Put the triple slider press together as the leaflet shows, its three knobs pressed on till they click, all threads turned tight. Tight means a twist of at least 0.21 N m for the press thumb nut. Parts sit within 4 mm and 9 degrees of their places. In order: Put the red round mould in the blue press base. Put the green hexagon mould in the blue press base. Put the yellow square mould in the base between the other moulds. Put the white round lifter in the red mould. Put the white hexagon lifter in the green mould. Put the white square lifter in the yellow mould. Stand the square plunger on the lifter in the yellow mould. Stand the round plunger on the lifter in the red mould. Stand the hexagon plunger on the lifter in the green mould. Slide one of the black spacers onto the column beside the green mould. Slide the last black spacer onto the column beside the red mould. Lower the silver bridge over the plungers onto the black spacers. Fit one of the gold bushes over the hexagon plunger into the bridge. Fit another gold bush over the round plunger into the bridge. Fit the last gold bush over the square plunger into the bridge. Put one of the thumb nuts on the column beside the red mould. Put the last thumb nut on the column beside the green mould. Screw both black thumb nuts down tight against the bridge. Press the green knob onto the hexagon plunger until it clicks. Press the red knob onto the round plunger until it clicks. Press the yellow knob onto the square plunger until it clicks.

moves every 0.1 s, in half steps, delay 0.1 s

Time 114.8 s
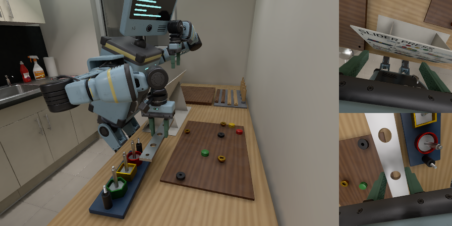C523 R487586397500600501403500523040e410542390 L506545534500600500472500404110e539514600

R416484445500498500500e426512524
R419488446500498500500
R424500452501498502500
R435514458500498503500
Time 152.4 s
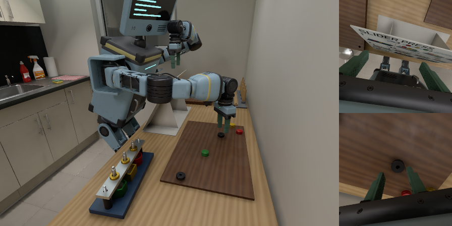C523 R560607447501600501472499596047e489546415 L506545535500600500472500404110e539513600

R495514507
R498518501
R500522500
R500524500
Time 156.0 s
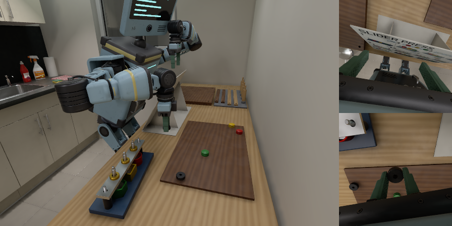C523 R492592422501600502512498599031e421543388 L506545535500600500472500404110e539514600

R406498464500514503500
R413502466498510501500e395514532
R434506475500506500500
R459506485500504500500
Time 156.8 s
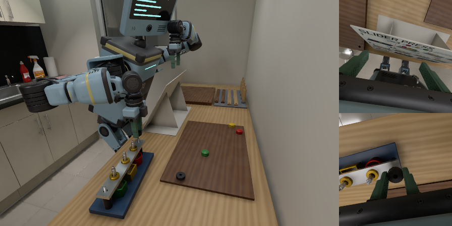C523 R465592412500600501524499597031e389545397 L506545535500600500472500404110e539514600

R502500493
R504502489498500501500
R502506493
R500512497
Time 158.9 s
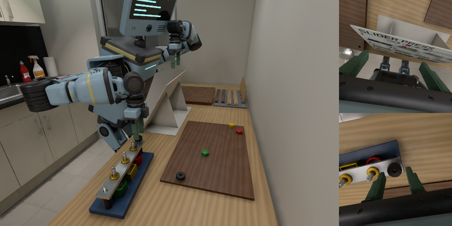C523 R468591411500600501520500598044e391545396 L506545535500600500472500404110e539514600

R551456504500468500500
R554468504500466500500
R555474503500464500500
R558478503500464500500
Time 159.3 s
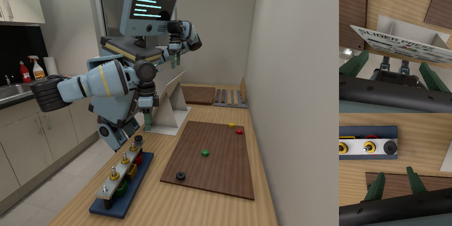C523 R479582412500600501495499600047e404543391 L506545535500600500472500404110e539514600

R559482505500466500500
R561484506500466500500
R559486505499466498500
R559490505499466498500e559486495
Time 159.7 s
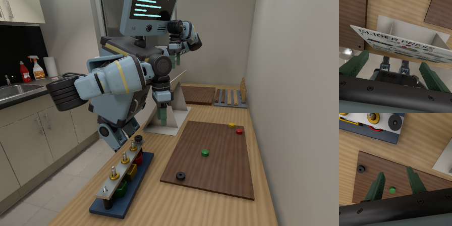C523 R492578413499600501469499595047e419541388 L506545535500600500472500404110e539514600

R559492505500466500500
R565492505500466500500
R568498505500468500500
R562502505499474498500
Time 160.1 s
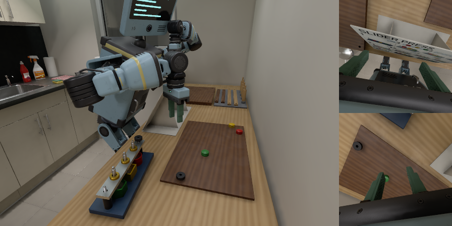C523 R506576414499600501445499584047e433538388 L506545535500600500472500404110e539514600

R547506502499480498500
R527506501
R510504502502496499500
hold
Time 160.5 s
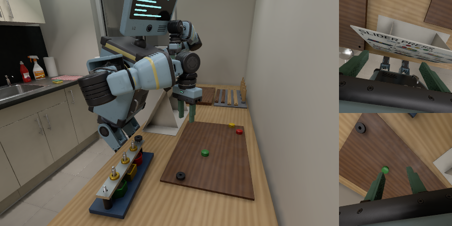C523 R515577415500600501435499576047e442538389 L506545535500600500472500404110e539514600

hold
hold
Le495488510
Le483464520
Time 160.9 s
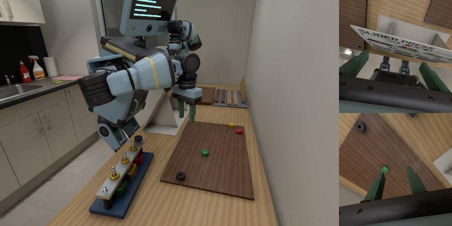C523 R514577415500600501435499576047e442538389 L506545535500600500472500404110e539514600

Le475452524
Le473452523
Le470452523
Le469452522
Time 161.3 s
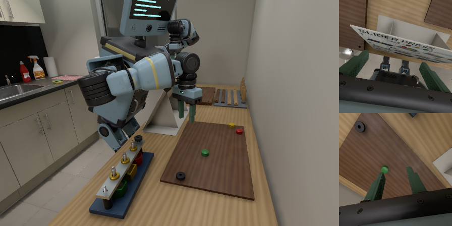C523 R514578415500600501435499576047e442538389 L506545535500600500472500404110e535505605

Le466452519
Le468458515
hold
hold
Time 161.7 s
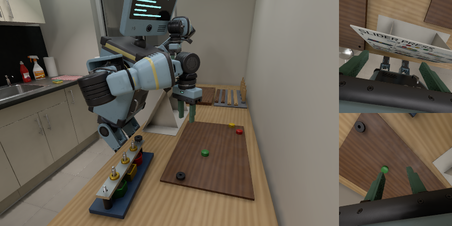C523 R514577415500600501435499576047e442538389 L506545534500600500472500404110e527495608

hold
hold
B500498500
B499495500
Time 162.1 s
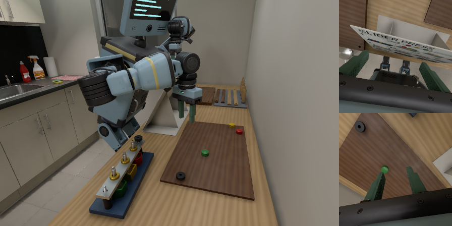C523 R514577415500600501435499576047e442538389 L506545534500600500472500404110e527494609

R500500497 B498491500
B497487500
B497483500
B497480500
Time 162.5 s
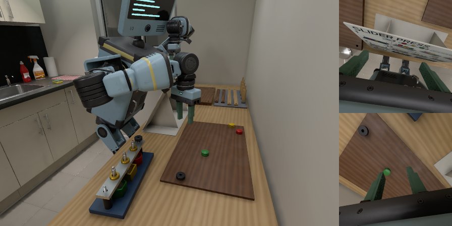C523 R512577411500600501435499576047e441538386 L503545530500600500472500404110e525494605

L502500499 B496478500
B495475500
B494473500
B494470500
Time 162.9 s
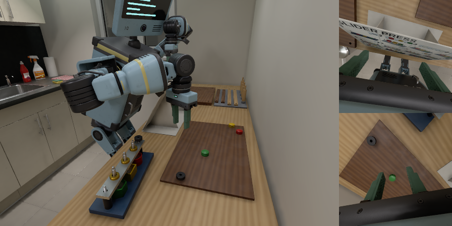C523 R508577402500600501435499576047e436538377 L499545521500600500472500404110e521494597

B494468500
B494466500
B493464500
B493463500
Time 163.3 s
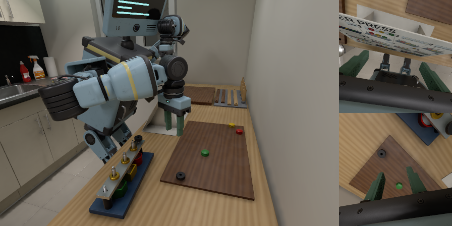C523 R501577388500600501435499576047e430538365 L493545508500600500472500404110e515494584

B493463500
B493462501
B493462501
B493462500
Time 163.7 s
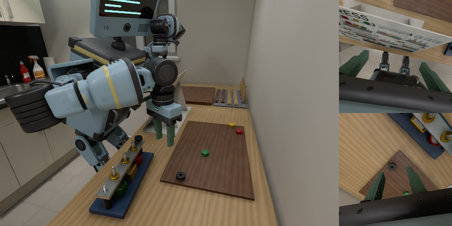C523 R494577373500600501435499576047e422538349 L485545493500600500473500404110e507494569

B493462500
B493464500
B493465500
B493466500
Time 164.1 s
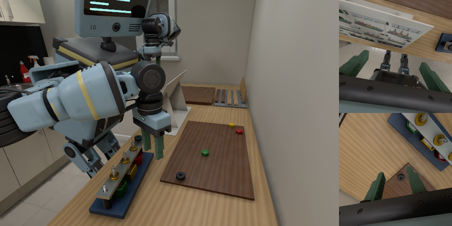C523 R486577358500600501435499576047e415538334 L477545477500600500472500404110e499494554

B494468500
B494470500
B495473500
B495475500
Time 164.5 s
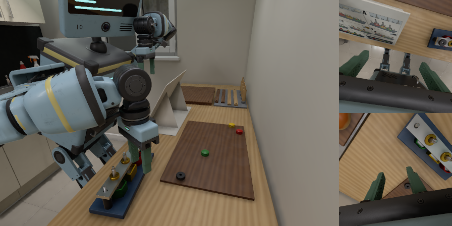C523 R480577345500600501435499576047e408538321 L471545465500600500473500404110e493494541

B496479500
B497481500
B497485500
B497488500
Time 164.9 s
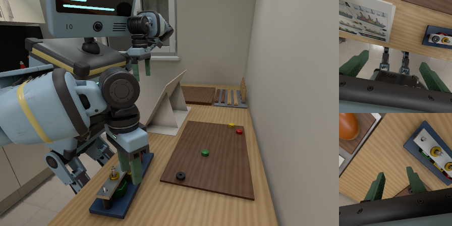C523 R476577337500600501435499576047e404538312 L467545456500600500473500404110e488494532

B498491500
B499495500
hold
hold
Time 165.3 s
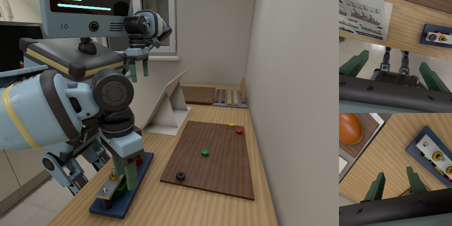C523 R474577334500600501435499576047e402538309 L465545453500600500473500404110e486494528

hold
hold
hold
R509496511
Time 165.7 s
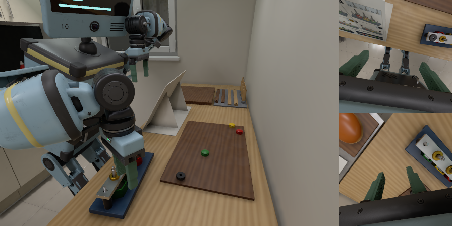C523 R474577334500600501435499576047e402538309 L465545454500600500473500404110e486494528

R521492527500498500500
R537502550500494500500
R553516568500492500500
R561530577500490500500
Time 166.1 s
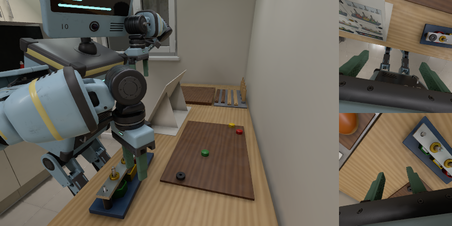C523 R480577342500600501432499574047e408537310 L465545454500600500473500404110e486494528

R562536579500488500500
R559544578500486500500e578506536
R558548577500486497500
R555552574500486497500
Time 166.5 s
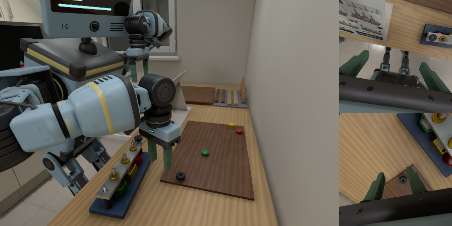C523 R493586360499600501426499567047e426539317 L465545454500600500473500404110e486494528

R551558569500486500500
R548566562500488500500
R540570550500490497500
R526558533500492497500
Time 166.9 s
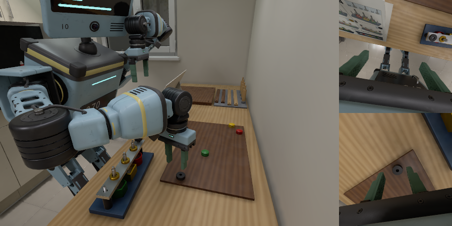C523 R504600375499600501420499560047e441544327 L465545454500600500473500404110e486494528

R513540518
R505520506500498500500
hold
hold
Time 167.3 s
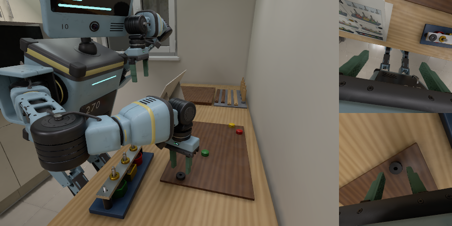C523 R507607378500600501418499557047e445549331 L465545454500600500472500404110e486494528

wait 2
R498510501
R498520501
R498526501
R500526500
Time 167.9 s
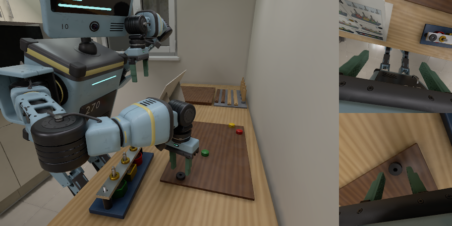C523 R507609378500600501418499557047e445550331 L465545454500600500473500404110e486494528

R499524498
R500518500
R500516500
R500514500
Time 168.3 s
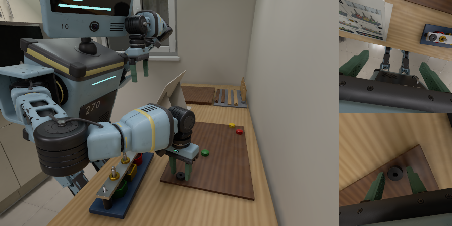C523 R507614378500600501418499557047e445552331 L465545454500600500473500404110e486494528

hold
hold
R500500500500500500478
hold
